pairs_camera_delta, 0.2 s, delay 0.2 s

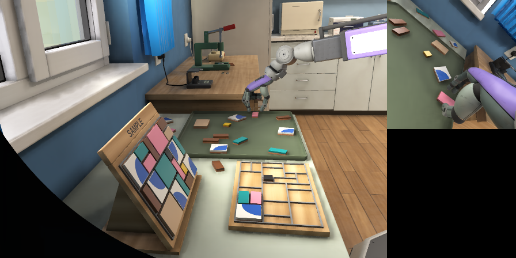R 243 -81 1357, 5 94 33, -98 -3 22, 33, tips 15 24 122, 24 72 123, 6 71 123, -9 31 79, -18 32 70. Base. Camera 1205, -4 -94 -33

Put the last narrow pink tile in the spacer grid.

position x=+1 y=+18 z=+5 thumb thumb_x=+0 thumb_y=+0 thumb_z=+0 index index_x=+0 index_y=+0 index_z=+0 middle middle_x=+0 middle_y=+0 middle_z=+0 ring ring_x=+0 ring_y=+0 ring_z=+0 little little_x=+0 little_y=+0 little_z=+1 | base forward=+0 left=+0 turn_left=+0.0
